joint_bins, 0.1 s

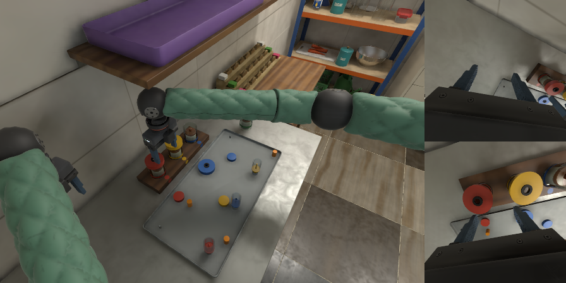R joints 71 17 -66 58 64 -94 36, 1011 -104 137, 0 -1 -100, 0 -100 1, 77. L joints 67 12 -37 50 40 -105 29, 1060 200 204, 1 0 -100, 18 -98 0, 75. Torso joints 763. Base. Camera 599 232 725, 37 -57 -73, -84 -54 -1

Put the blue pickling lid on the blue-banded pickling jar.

123 137 128 140 129 129 131 186 128 128 128 128 128 128 128 173 128 128 128 128
